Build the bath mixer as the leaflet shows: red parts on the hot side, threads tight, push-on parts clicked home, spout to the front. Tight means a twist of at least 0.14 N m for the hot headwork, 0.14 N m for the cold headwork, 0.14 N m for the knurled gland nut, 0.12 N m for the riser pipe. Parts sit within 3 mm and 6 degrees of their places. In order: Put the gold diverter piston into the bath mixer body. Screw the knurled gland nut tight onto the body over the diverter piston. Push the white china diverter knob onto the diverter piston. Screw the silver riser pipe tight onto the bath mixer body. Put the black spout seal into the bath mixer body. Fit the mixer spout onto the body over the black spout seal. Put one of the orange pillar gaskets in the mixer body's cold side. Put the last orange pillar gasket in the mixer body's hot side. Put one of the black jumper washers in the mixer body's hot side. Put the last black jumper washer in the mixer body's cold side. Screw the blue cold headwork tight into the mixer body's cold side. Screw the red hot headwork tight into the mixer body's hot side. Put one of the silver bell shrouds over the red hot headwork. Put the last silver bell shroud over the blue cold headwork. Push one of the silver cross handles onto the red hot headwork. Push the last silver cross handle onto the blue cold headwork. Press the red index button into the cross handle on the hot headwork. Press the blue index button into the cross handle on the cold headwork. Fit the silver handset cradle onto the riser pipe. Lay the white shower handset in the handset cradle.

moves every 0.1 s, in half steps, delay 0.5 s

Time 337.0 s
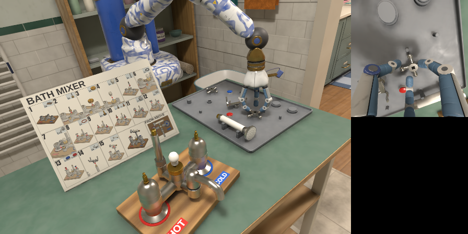C531 R560615438500600493461494408042t500471647i525514646m475514646e501503467

Rt500505500i496498500m504498500
Rt500505500
Rt500505500i496498500m504498500
Rt500505500i496498500m504498500
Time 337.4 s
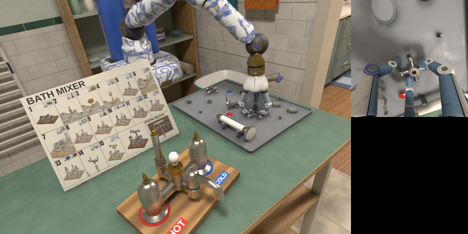C531 R560619438500600493461494408042t500471647i525514646m475514646e502505467

Rt500505500i496498500m503498500
Rt500505500i499499500m504498500
Rt500505500i501500500m501499500
Rt500505500m499500500
Rt500505500
